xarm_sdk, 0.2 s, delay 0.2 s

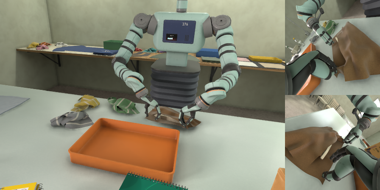R 446 -69 20, 1 2 -100, 25 97 2, 41, tips 13 13 105, 18 66 106, 3 66 105. L 501 103 36, 0 1 -100, 0 100 1, 0, tips 12 -38 102, 17 -47 105, 2 -45 104. Base. Camera 1283 77 470, -90 -22 -37, -25 97 3
right.set_servo_cartesian([446.1, -69.3, 20.4, 178.9, 0.0, 165.4])
right.set_gripper_position(428)
right.move_thumb(12.9, 12.7, 104.6)
right.move_index(17.7, 65.9, 105.6)
right.move_middle(3.1, 65.9, 105.2)
left.set_servo_cartesian([501.2, 103.3, 36.1, 179.7, 0.3, 179.7])
left.set_gripper_position(0)
left.move_thumb(11.8, -38.2, 101.8)
left.move_index(17.3, -46.6, 104.8)
left.move_middle(2.4, -44.8, 103.6)
base.move(0.0, 0.0, 0.0)

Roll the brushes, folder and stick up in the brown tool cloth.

right.set_servo_cartesian([446.0, -69.7, 16.0, 178.9, 0.1, 165.4])
right.set_gripper_position(432)
right.move_thumb(13.1, 12.7, 104.7)
right.move_index(17.7, 65.8, 105.6)
right.move_middle(3.3, 66.3, 105.1)
left.set_servo_cartesian([501.3, 103.4, 36.1, 179.7, 0.3, 179.7])
left.move_thumb(17.0, -62.3, 87.7)
left.move_index(16.5, -26.2, 94.5)
left.move_middle(3.7, -37.0, 99.6)
base.move(0.1, 0.1, 0.0)
